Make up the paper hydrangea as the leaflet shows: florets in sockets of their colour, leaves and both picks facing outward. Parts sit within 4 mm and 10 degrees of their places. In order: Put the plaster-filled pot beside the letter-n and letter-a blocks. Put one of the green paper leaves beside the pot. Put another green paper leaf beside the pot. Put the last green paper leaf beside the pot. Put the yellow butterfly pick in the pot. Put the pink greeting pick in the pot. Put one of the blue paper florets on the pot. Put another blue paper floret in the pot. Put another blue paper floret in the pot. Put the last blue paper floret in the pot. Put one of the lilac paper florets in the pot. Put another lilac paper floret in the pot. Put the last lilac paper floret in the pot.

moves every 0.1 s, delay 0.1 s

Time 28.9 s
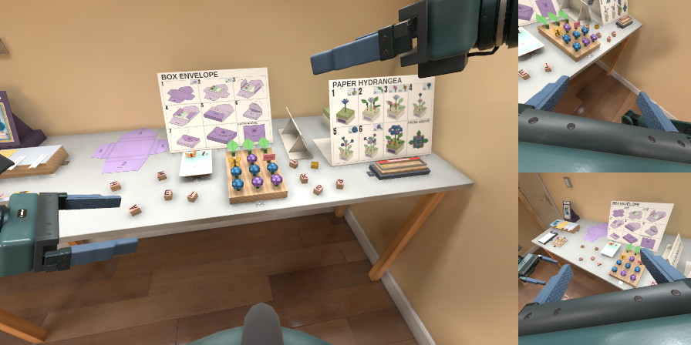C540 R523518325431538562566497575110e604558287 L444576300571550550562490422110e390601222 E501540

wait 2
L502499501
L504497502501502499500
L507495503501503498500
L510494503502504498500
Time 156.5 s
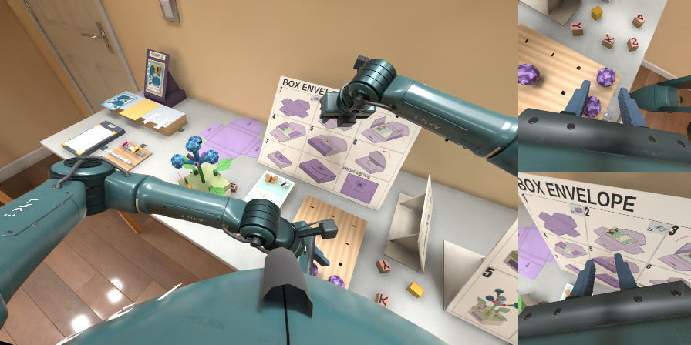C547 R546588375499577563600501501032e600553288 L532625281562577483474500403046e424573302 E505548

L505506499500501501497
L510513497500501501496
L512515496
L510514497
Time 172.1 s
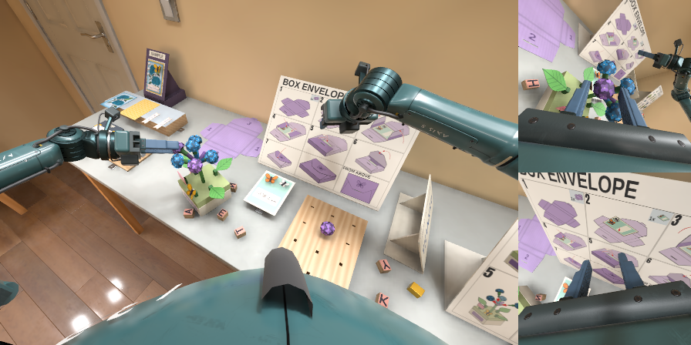C548 R546591370494577563600501508046e603554285 L443597352589534532546428448046e373560265 E505548

R499526452500484500500 L461487509500495500500
R498527451500483500500 L459497520500490500500
R498527451500483500500e525503465 L462504524500489500500
R498527451500483501500e523500465 L472505520500491500500
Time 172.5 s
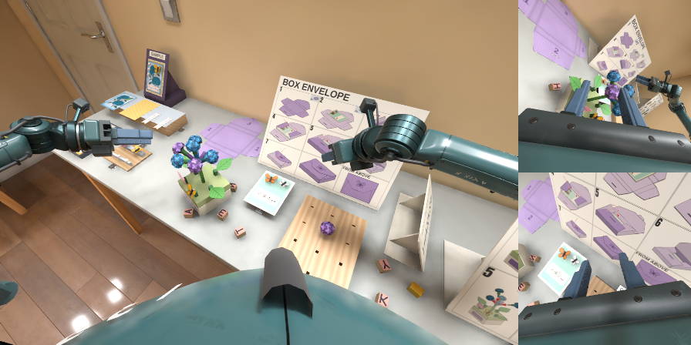C547 R545602349480577561595500531046e615558272 L426593358585534540551428453046e371556262 E505548

R499527451499483501500e520499466 L483504512500494500500
R499527450499483500500e517499467
R499526451500483500500e515496468 L499500501
R499526451500483500500
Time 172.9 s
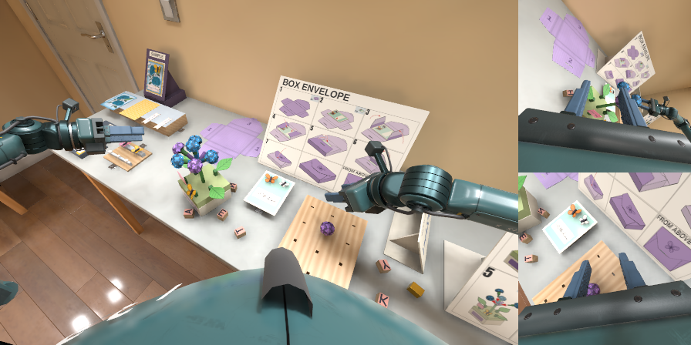C547 R545614328465577554584500554046e624558257 L419595362582534546554428456046e372557263 E505548

R499523457500485500500
R499517467500489500500
R499510480500493500500
R500505492
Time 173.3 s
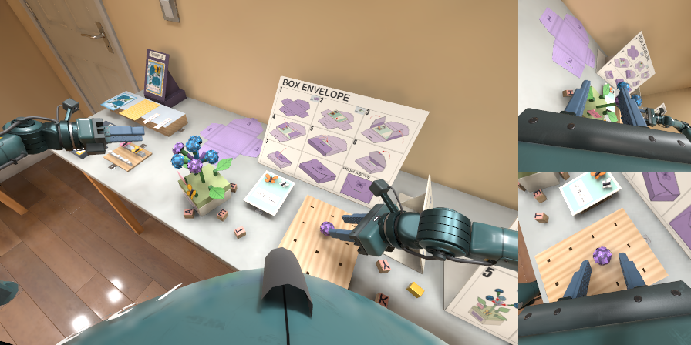C547 R545622311456577547572499569046e628557246 L420595362582534546554428456046e372557264 E505548

hold
hold
hold
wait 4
R497507505500500500497
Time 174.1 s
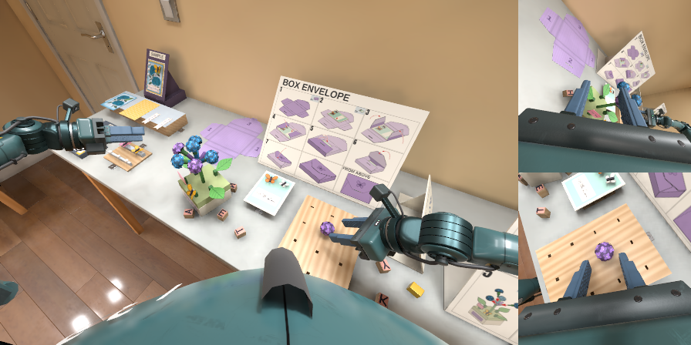C547 R545623310455577546571499570046e629557245 L420595362582534546554428456046e372557263 E505548

R493514509500500501496
R491516510
R492514508
R493512507
